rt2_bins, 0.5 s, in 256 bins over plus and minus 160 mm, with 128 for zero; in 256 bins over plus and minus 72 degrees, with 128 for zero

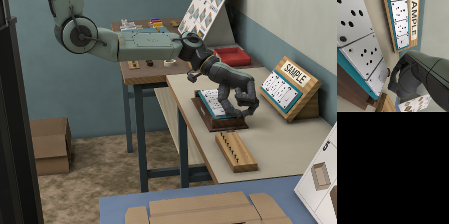R 575 79 42, 16 -68 -72, 97 23 0, 0, tips 22 47 128, 25 65 131, 8 52 83, -13 50 74. Base. Camera 528 -1388 619, -10 93 -36, 99 9 -4

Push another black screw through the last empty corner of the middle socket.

0 127 133 129 134 129 128 255 128 128 128 128 128 128 128 128 128 128 128 128 128 128 128
